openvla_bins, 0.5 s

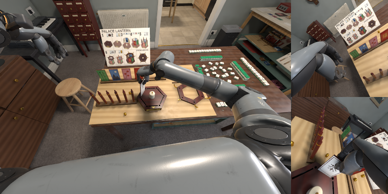R -21 -94 637, -8 55 83, -92 -36 15, 0, tips 17 39 123, 24 54 125, 6 53 124, -13 42 57. L -343 -154 382, 0 54 84, 14 84 -53, 24, tips 17 -27 124, 25 -67 124, 6 -67 124, -13 -40 67. Base. Head -8 58. Camera 647, 0 -54 -84

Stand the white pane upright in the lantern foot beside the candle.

127 133 131 134 130 127 0 125 107 138 129 140 133 128 140 134 128 128 128 128 128 128 128 128 128 64 128 128 128 128 128 128 128 128 128 128 128 128 128 128 128 128 128
